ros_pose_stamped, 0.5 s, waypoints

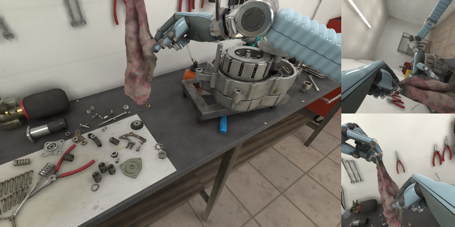R 588 -143 1184, -3 80 -60, 100 6 3, 0, tips 18 74 126, 19 89 126, 7 69 67, -9 64 58, -22 62 51. L 620 -93 1322, 51 -31 -81, 13 95 -28, 0, tips 18 -82 125, 17 -97 128, 6 -58 80, -9 -58 63, -21 -61 52. Head -19 41. Camera 126 -27 1357, 71 -24 -66, -32 -95 0
right_pose: {position: {x: 0.5881, y: -0.1426, z: 1.1842}, orientation: {x: -0.610, y: -0.654, z: -0.316, w: 0.316}}
right_gripper: {position: 0.0000}
right_thumb: {thumb_x: 0.0176, thumb_y: 0.0742, thumb_z: 0.1264}
right_index: {index_x: 0.0192, index_y: 0.0888, index_z: 0.1264}
right_middle: {middle_x: 0.0069, middle_y: 0.0687, middle_z: 0.0673}
right_ring: {ring_x: -0.0094, ring_y: 0.0645, ring_z: 0.0579}
right_little: {little_x: -0.0219, little_y: 0.0624, little_z: 0.0506}
left_pose: {position: {x: 0.6203, y: -0.0932, z: 1.3217}, orientation: {x: 0.025, y: 0.950, z: -0.154, w: 0.270}}
left_gripper: {position: 0.0000}
left_thumb: {thumb_x: 0.0181, thumb_y: -0.0821, thumb_z: 0.1255}
left_index: {index_x: 0.0174, index_y: -0.0969, index_z: 0.1281}
left_middle: {middle_x: 0.0058, middle_y: -0.0584, middle_z: 0.0802}
left_ring: {ring_x: -0.0095, ring_y: -0.0576, ring_z: 0.0632}
left_little: {little_x: -0.0211, little_y: -0.0612, little_z: 0.0524}
head: {pan: -0.325, tilt: 0.721}

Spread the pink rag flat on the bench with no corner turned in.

right_pose: {position: {x: 0.6304, y: -0.1789, z: 1.2019}, orientation: {x: -0.629, y: -0.695, z: -0.287, w: 0.195}}
right_thumb: {thumb_x: 0.0179, thumb_y: 0.0923, thumb_z: 0.1188}
right_index: {index_x: 0.0222, index_y: 0.0692, index_z: 0.1181}
right_middle: {middle_x: 0.0069, middle_y: 0.0682, middle_z: 0.0664}
right_ring: {ring_x: -0.0096, ring_y: 0.0649, ring_z: 0.0578}
right_little: {little_x: -0.0209, little_y: 0.0621, little_z: 0.0511}
left_pose: {position: {x: 0.6458, y: -0.0925, z: 1.3023}, orientation: {x: -0.115, y: 0.957, z: -0.168, w: 0.208}}
left_thumb: {thumb_x: 0.0194, thumb_y: -0.1023, thumb_z: 0.1164}
left_index: {index_x: 0.0224, index_y: -0.0730, index_z: 0.1185}
left_middle: {middle_x: 0.0064, middle_y: -0.0581, middle_z: 0.0750}
left_ring: {ring_x: -0.0099, ring_y: -0.0576, ring_z: 0.0628}
left_little: {little_x: -0.0207, little_y: -0.0609, little_z: 0.0527}
